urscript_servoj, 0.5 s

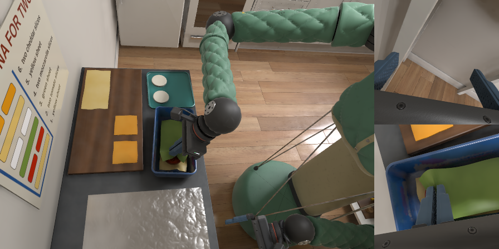R joints 66 29 -73 113 -136 97 82, 753 -1 937, 47 -2 -88, -12 -99 -4, 3. L joints -24 8 -5 132 -6 -44 -145, 559 242 736, 90 0 -44, 17 -93 34, 110. Torso joints 671. Camera 847 303 1559, -19 -52 -83, -98 13 15
servoj([1.1538, 0.5032, -1.2816, 1.9754, -2.3782, 1.6879, 1.4368]) # right
rq_move(248) # right
servoj([-0.4177, 0.1458, -0.0802, 2.3060, -0.1068, -0.7740, -2.5332]) # left
rq_move(0) # left
set_torso([0.671])

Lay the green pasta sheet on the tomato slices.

servoj([1.1283, 0.4871, -1.2948, 1.9547, -2.4067, 1.6592, 1.4471]) # right
rq_move(201) # right
